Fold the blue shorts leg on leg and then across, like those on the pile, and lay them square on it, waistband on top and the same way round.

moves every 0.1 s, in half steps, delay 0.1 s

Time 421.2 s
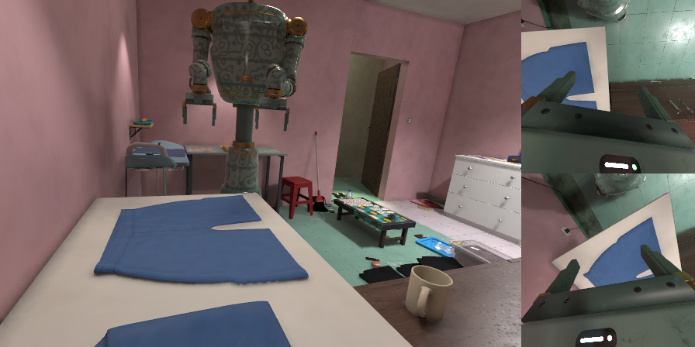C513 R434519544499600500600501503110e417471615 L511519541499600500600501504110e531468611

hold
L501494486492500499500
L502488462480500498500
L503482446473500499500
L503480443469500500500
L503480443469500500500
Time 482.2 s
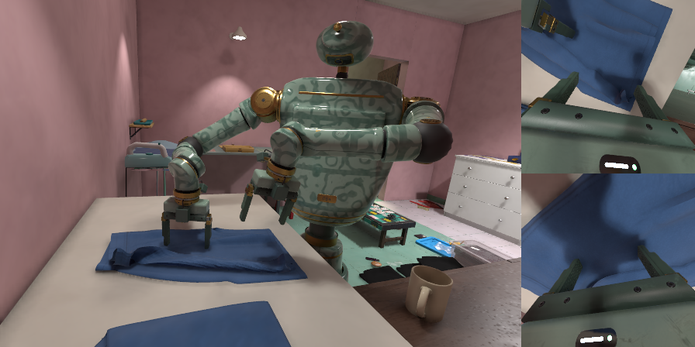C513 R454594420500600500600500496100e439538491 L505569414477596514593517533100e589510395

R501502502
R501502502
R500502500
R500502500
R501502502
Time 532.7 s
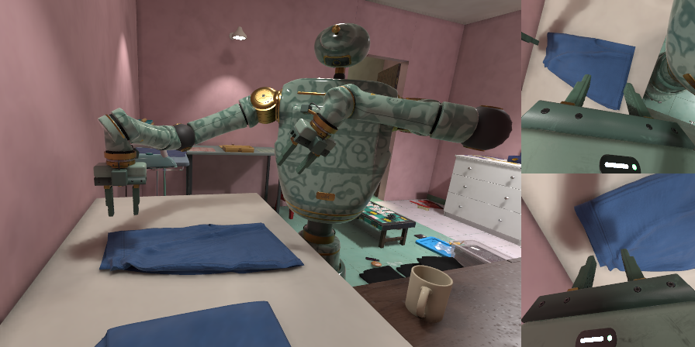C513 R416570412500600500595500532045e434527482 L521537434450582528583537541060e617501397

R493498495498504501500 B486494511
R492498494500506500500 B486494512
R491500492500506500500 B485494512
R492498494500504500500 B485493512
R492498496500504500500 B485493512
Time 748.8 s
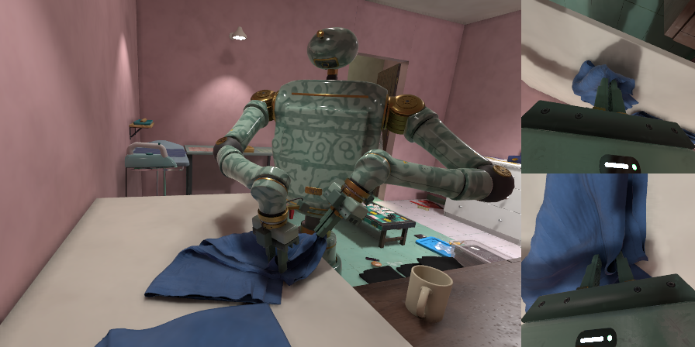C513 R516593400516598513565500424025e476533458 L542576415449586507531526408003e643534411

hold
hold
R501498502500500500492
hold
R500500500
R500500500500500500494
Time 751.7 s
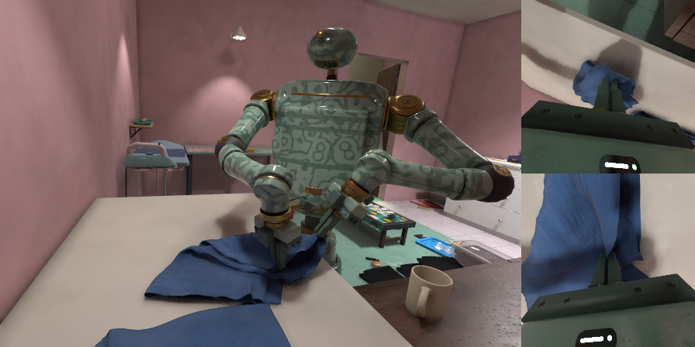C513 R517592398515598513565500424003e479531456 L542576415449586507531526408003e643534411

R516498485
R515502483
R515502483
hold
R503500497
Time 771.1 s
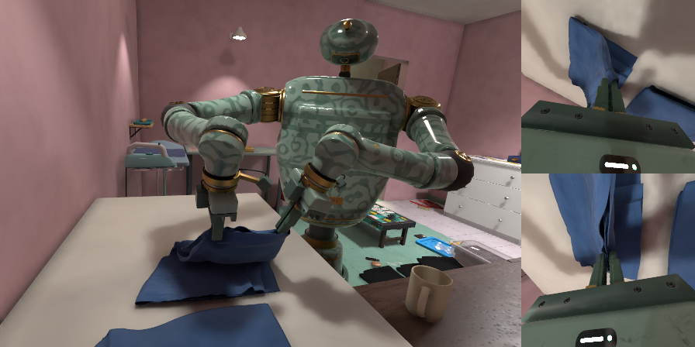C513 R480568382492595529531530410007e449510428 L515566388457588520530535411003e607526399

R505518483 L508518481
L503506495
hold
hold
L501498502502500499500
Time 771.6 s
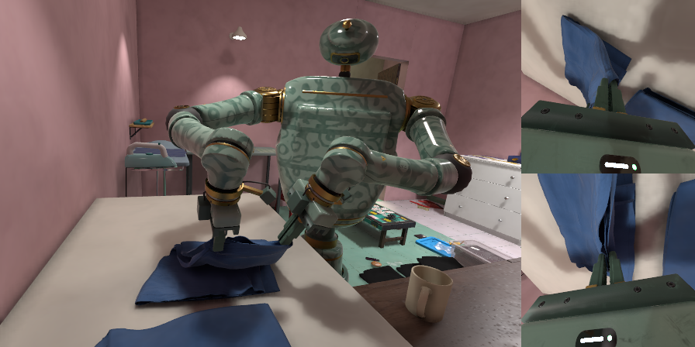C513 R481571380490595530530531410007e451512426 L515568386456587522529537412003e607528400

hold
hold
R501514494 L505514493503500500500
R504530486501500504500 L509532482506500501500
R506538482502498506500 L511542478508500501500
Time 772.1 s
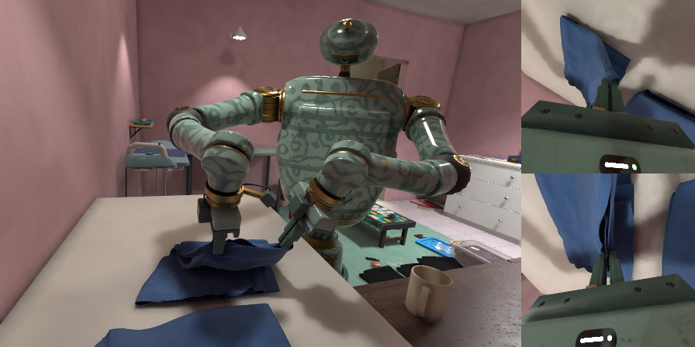C513 R482574378489595530530532410007e454513425 L516572384455586525529540413003e607529400

R505538481501498504500 L512540480507500502500
R505538483501498504500 L510540481507500502500
R505536483 L510540481507500499500
R503536487501498504500 L509538485507500499500
R501534492502500506500 L507536489506500501500
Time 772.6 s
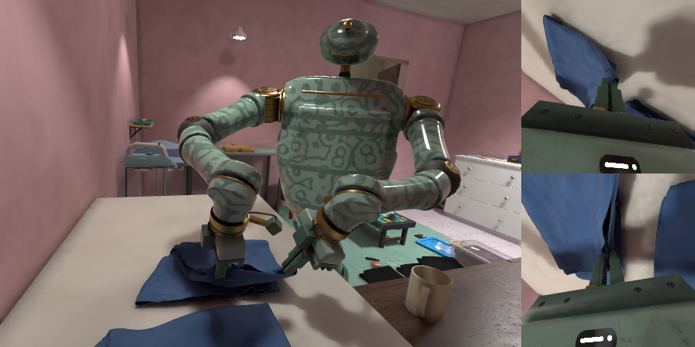C513 R484584374486594532530535411007e462519421 L518583379454583531528547416003e603532403

R501534494502500506500 L505536493506500501500
R499532496502498506500 L505534496506500501500
R497518497 L503520497
R497506500
hold
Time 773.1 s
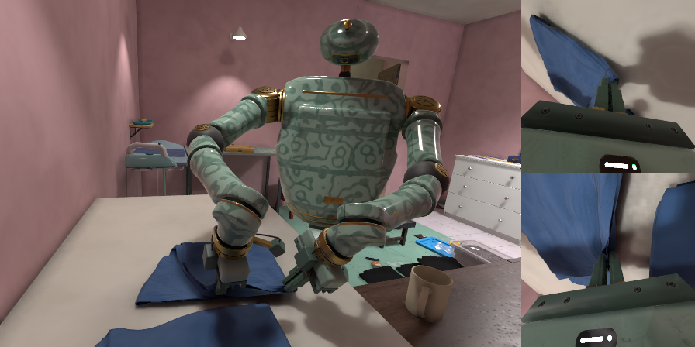C513 R484590372483593533530537412007e467522419 L519590377453581534528550418003e599533405

R495500504500500500500
hold
R496500501500500500503 L502500499500500500506
L503498497
R497498500500500500512 L503496497500500497513
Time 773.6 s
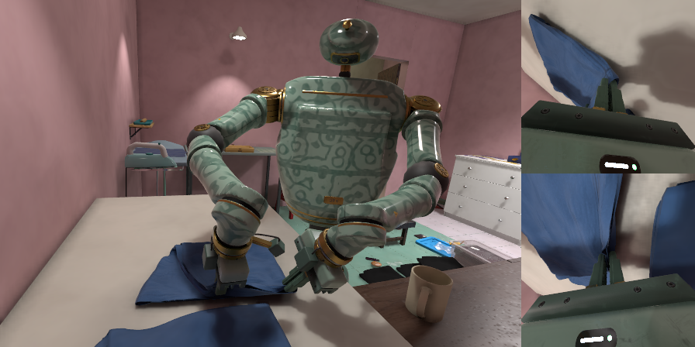C513 R484590372483593533530537412007e467522419 L519590377452581534527550418009e600533405

R500496497 L500494497
R500496497500500500521 L500494497500500500508
R502496499
R503494497 L503496497
R504482492e506498495 L506486495
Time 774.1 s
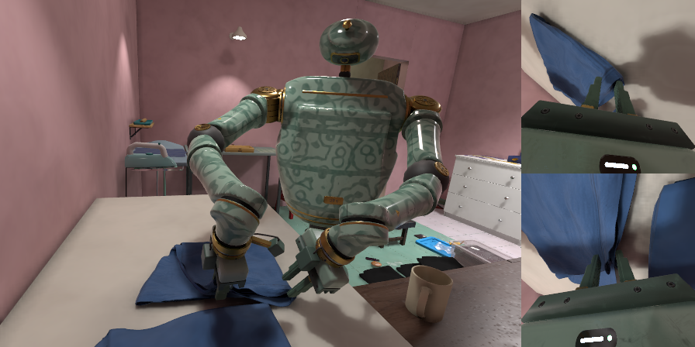C513 R484589371483593534530537412028e467522418 L519589376453581534528550418024e599533405

R507466487 L512474490
R509456485 L517468489
R510452484498500501503 L518468488500500500503
R509452485 L518468488
R509452485500500500511 L517466489500500500503
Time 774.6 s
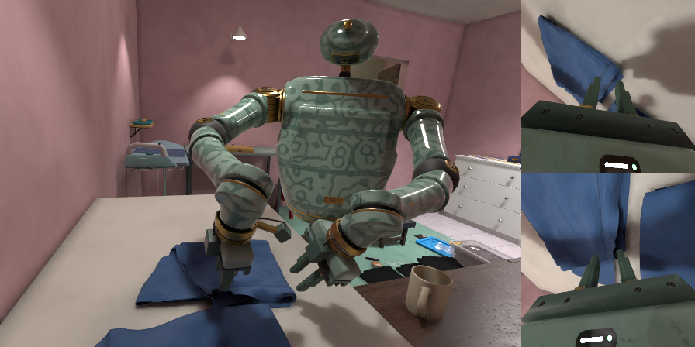C513 R486579367483593533530537412031e469516415 L524581373453582534528550418027e604530402

R497456503497500497500 L505472509494500499500
R484462528491502492512 L486480540483500498503
R475468549488502489500 L474484560477498498500
R475466551489502486511 L472484567477498498503
R476468550489502486500 L472484564479500499500
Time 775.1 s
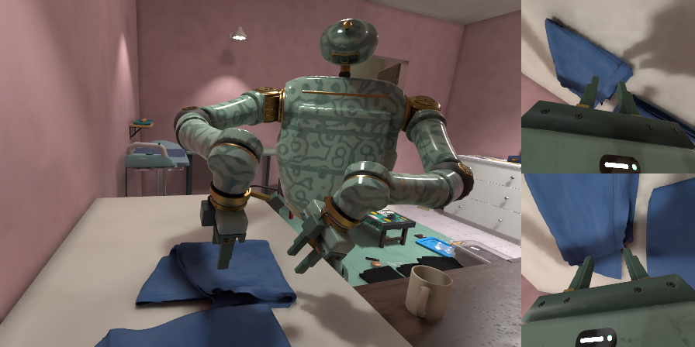C513 R482568374490596525531527409065e454511424 L520576383454586521530537412036e612533401

R477468547487500487511 L472484561479500499504
R475468549487500487500 L472484564477500498500
R474466550489502486511 L472484564477498498503
R474468550489502486500e450494572 L472484561477498498500
R475468549487502487512 L474484560477500498503
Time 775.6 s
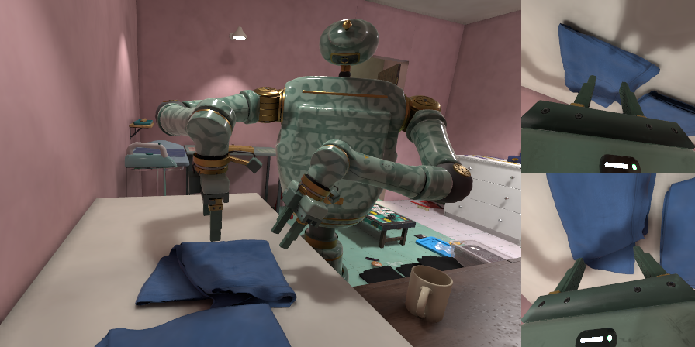C513 R475560387502599513533512406087e438508442 L513572400455589502531518407043e609533402

R475468549488502489500 L474484563477500498500
R475466549490502488511 L472484564477500498504
R477466547489500486500 L471484562477498498500
R477468547487500487500 L472484561479498499500
R484478534492502491500 L481488544486500499500
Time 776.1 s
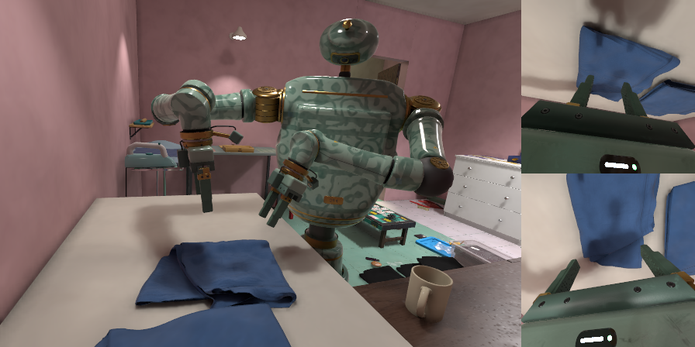C513 R469551400513599501533496406110e428503463 L506568416457589483532497405050e598530404

R493490513 L494494518
R500498500
R502500499500500500500 L502500499500500500500
hold
hold
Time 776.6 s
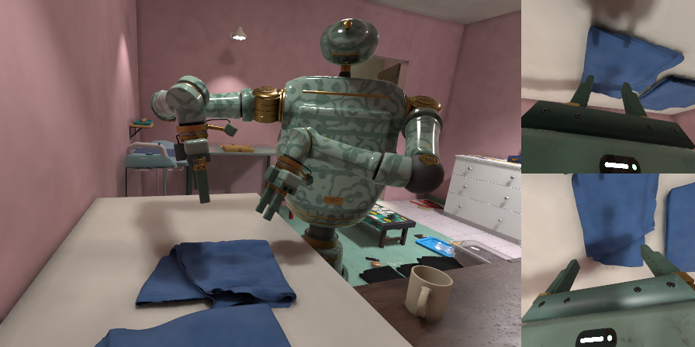C513 R468550402515599499532495405110e427502466 L505567419458588480532494406050e595529405

R493520511498502507492 L498512507
R487544519494504512484 L498524510497502500500
R483552524491504515500 L496528514
R483552524491504515492 L494528515497502500500
R482552522493504513500 L496528514497504500500
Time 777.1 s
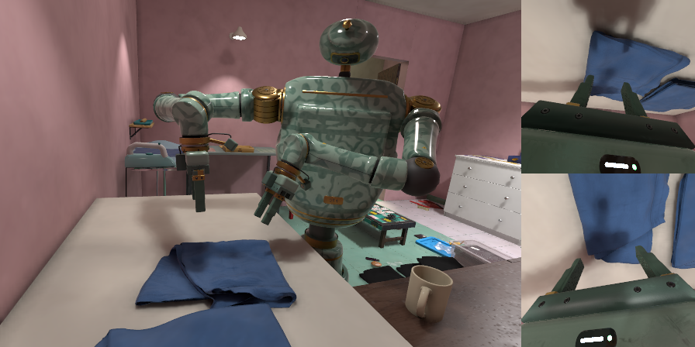C513 R464560406505600494529493405086e426502472 L504573421458588479531493405050e594532407

R482550522493504513493 L496528511497504500500
R483550524493504516500 L494528512497502500500
R483550524493504516492 L496528514497502500500
R485552523491504515500 L496528514496502498500
R485552523491504515492 L496528514
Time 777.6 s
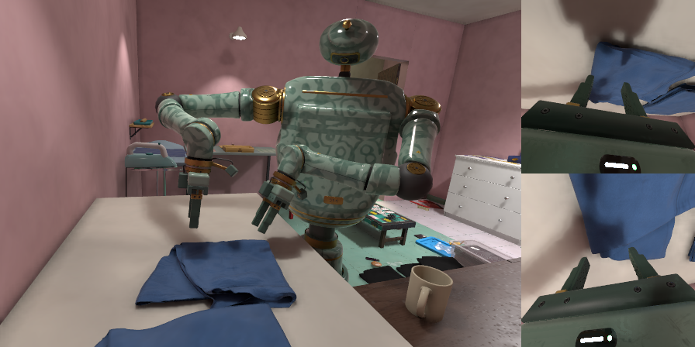C513 R460574412490599487527490404071e426503477 L502581425458588478528490405050e593536410

R483550524491504515500 L496528514497502500500
R484548521493504513500 L496528514497504500500
R491538515496502508500 L498524510
R496530508 L498520504
R498524504 L500520503
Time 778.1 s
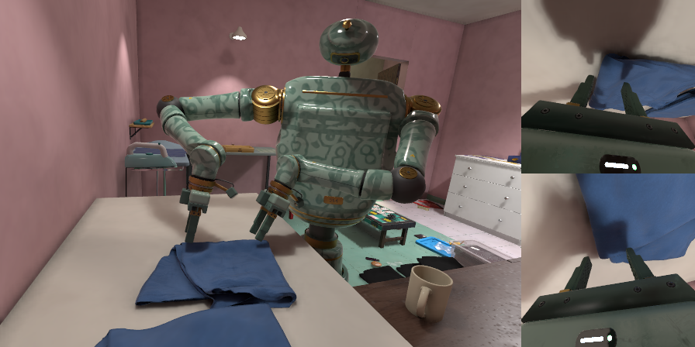C513 R456586416481597483526488404063e426505478 L501588427458588477527488404050e592539413

R498524504 L499520506
R498524504 L499522506
R498520504 L500520503
R500512503
L501502502
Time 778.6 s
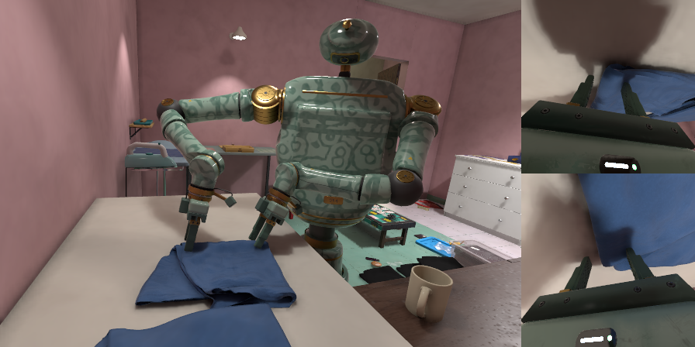C513 R456592417481597483525488404063e427507478 L501593428458588477527488404050e592541414

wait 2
R500500500
R500502500
R500504500
R501504502
R501504502
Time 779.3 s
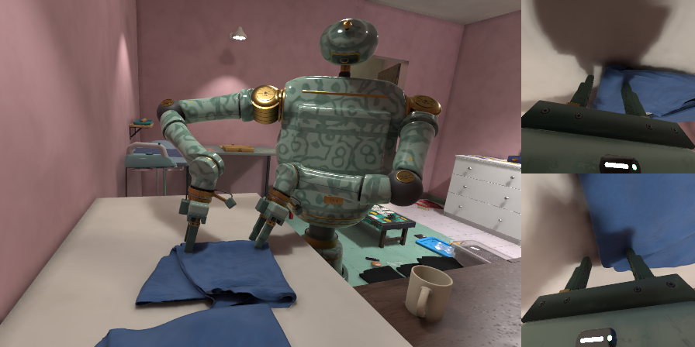C513 R456593417481597483526488404063e427508477 L501593428458588477527488404050e592541414

R501504502
R500504500
R500504500
R501504502
R501504502
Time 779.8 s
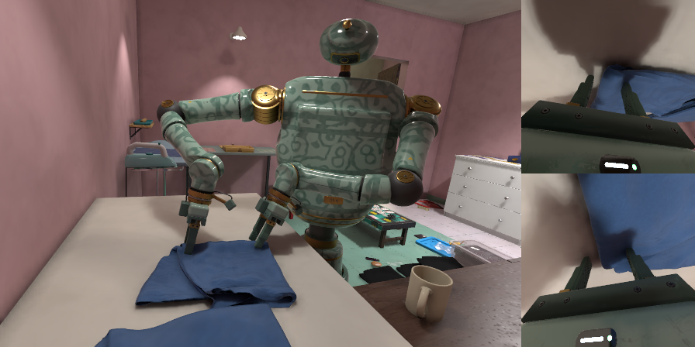C513 R456594417481597483525488404063e427508477 L501593428458588477527488404050e592541414

R500504500
R500504500
R502504499500500500494
hold
R502502496500500500494
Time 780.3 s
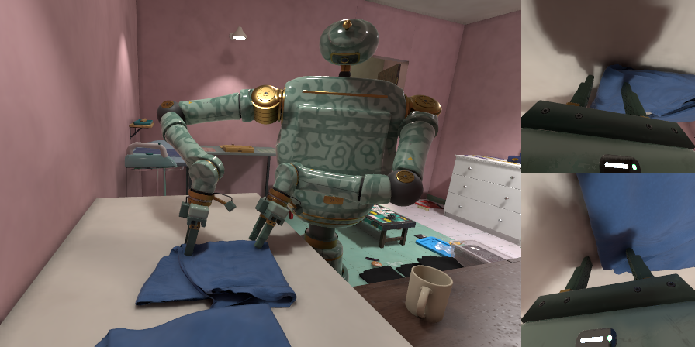C513 R456595417481597483525488404057e427509477 L501593428458588477527488404050e592541414

R502504496
R502504496501500502495
R501504494
R501504494502500499494
R502504493
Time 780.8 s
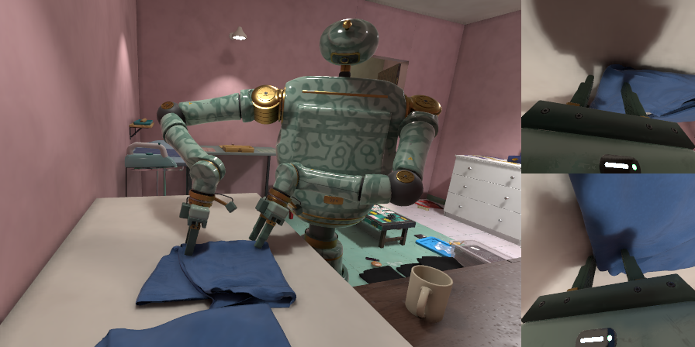C513 R456595415481597482526487404041e427509476 L501593428458588477527488404050e592541414

R502504496501500502490
R501504494501500502490
R502504496503500500496
R501504494
R501504494500500500492
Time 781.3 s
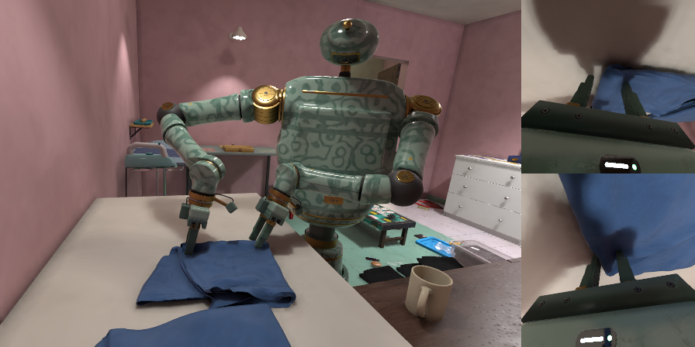C513 R457594414481597483526488404028e427510475 L501593428458588477527488404050e592541414

R502504493
R503506495500500500494
R502504493
R502504493502500499492
R502504493
